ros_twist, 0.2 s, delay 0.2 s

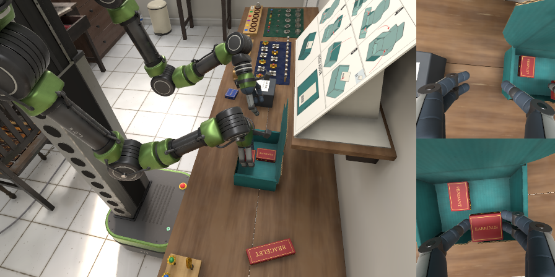R 559 -30 883, 21 -1 -98, 0 -100 1, 50, tips 0 -33 145, 12 34 146, -12 34 146. L 559 175 929, 36 -1 -93, 0 -100 1, 56, tips 0 37 145, 12 -36 147, -12 -36 146. Base. Camera 600 -549 1581, -22 62 -76, 97 23 -9

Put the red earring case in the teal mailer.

right_twist: {linear: {x: 0.001, y: -0.002, z: -0.055}, angular: {x: 0.00, y: 0.00, z: 0.00}}
right_gripper: {position: 0.036}
right_thumb: {thumb_x: 0.000, thumb_y: 0.000, thumb_z: 0.000}
right_index: {index_x: 0.000, index_y: 0.000, index_z: 0.000}
right_middle: {middle_x: 0.000, middle_y: 0.000, middle_z: 0.000}
left_twist: {linear: {x: -0.011, y: 0.038, z: 0.000}, angular: {x: 0.00, y: 0.00, z: 0.00}}
left_gripper: {position: 0.056}
left_thumb: {thumb_x: 0.000, thumb_y: 0.000, thumb_z: 0.000}
left_index: {index_x: 0.000, index_y: 0.000, index_z: 0.000}
left_middle: {middle_x: 0.000, middle_y: 0.000, middle_z: 0.000}
cmd_vel: {linear: {x: 0.000, y: 0.000}, angular: {z: 0.00}}
